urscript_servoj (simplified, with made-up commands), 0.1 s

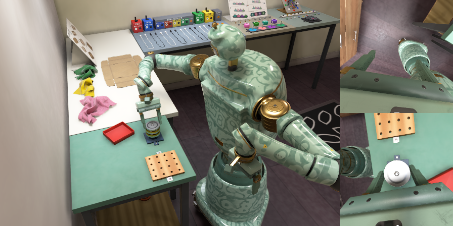R joints 85 68 -71 130 120 -87 3, 420 -198 88, 5 41 -91, 99 -12 0, 69. L joints 87 84 -58 144 151 -128 107, 313 320 136, -9 0 -100, 0 -100 0, 110. Torso joints 213. Base. Camera 843 780 924, -38 -71 -59, -87 50 -4
right: servoj([1.4864, 1.1829, -1.2393, 2.2755, 2.0984, -1.5183, 0.0448])
right: rq_move(94)
left: servoj([1.5152, 1.4742, -1.0151, 2.5095, 2.6395, -2.2374, 1.8623])
left: rq_move(0)
set_torso([0.213])
set_base([0.000, 0.000, 0.0000])

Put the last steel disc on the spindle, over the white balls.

right: servoj([1.4852, 1.1813, -1.2398, 2.2724, 2.0978, -1.5182, 0.0430])
right: rq_move(60)
